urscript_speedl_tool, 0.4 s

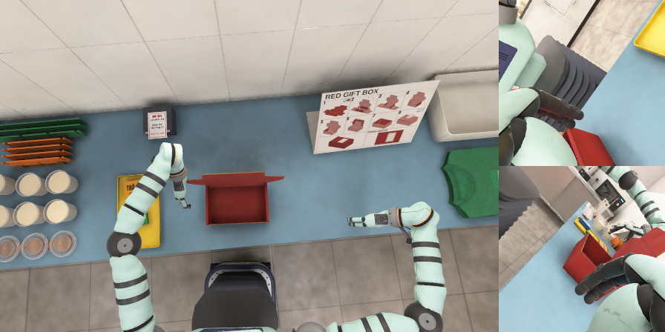R 382 1039 23, -26 96 0, -96 -26 -1, 53, tips 13 6 104, 18 72 106, 3 72 106. L -235 1048 130, 14 99 1, -5 -1 100, 81, tips 13 8 104, 18 -86 105, 3 -87 105. Base. Camera 1990, 0 98 21, 100 0 0

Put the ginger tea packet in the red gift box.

speedl(in_tool([-0.003, 0.008, 0.000, 0.00, 0.00, 0.00]), a=5) # right
rq_move(89) # right
set_thumb([0.000, 0.000, 0.000]) # right
set_index([0.000, 0.000, 0.000]) # right
set_middle([0.000, 0.000, 0.000]) # right
speedl(in_tool([0.008, 0.002, 0.002, 0.00, -0.01, 0.00]), a=5) # left
rq_move(0) # left
set_thumb([0.000, 0.000, 0.000]) # left
set_index([0.000, 0.000, 0.000]) # left
set_middle([0.000, 0.000, 0.000]) # left
set_base([0.059, 0.178, 0.091])
